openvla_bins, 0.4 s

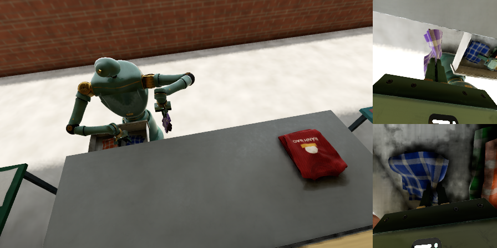R -484 146 1537, 39 53 75, -91 37 21, 12. L -156 -59 1313, 4 62 78, -99 14 -5, 3. Base. Camera 1955, -4 -62 -78

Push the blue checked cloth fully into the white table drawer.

129 129 129 130 135 122 15 128 128 128 128 128 128 1 128 128 128
